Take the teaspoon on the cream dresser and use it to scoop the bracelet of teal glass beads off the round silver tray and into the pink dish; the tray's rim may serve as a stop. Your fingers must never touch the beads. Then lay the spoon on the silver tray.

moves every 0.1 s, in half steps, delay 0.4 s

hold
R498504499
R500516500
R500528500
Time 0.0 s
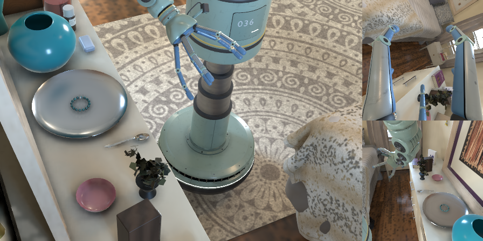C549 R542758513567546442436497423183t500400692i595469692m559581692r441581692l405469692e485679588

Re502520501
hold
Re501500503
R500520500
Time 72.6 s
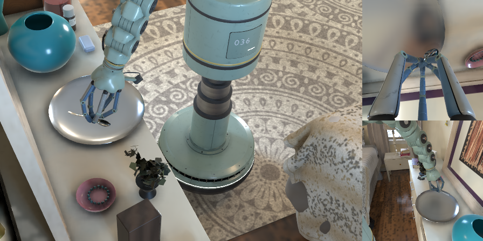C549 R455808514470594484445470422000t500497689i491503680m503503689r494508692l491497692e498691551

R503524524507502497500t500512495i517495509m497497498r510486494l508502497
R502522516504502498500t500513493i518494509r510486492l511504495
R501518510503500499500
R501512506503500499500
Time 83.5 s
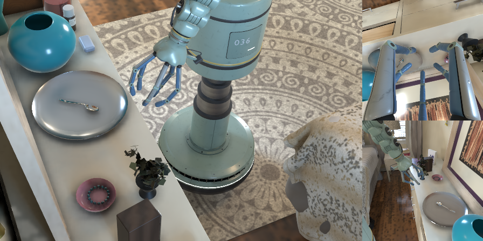C549 R493785516458587474444453432066t500461692i537488692m523532692r477532692l463488692e547671551

hold
hold
hold
hold
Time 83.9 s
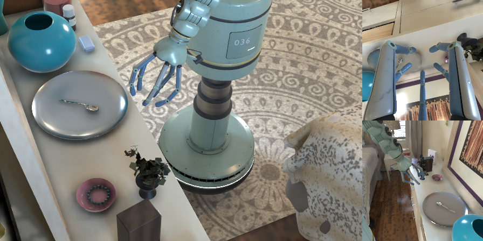C549 R493785515459587473443452433066t500461692i537488692m523532692r477532692l463488692e547671551

hold
hold
hold
hold
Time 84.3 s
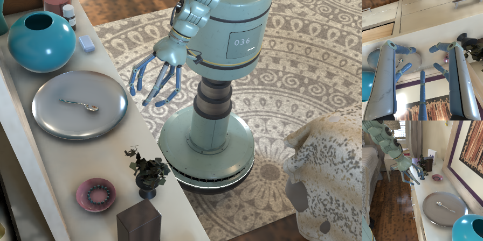C549 R493785515459587473443452433066t500461692i537488692m523532692r477532692l463488692e547671551

hold
hold
hold
hold
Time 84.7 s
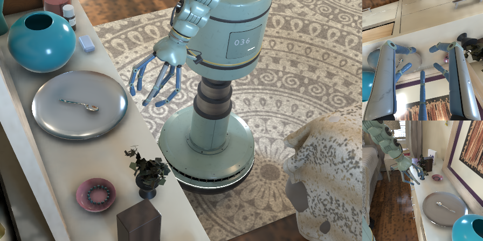C549 R493785515459587473443452433066t500461692i537488692m523532692r477532692l463488692e547671551

done
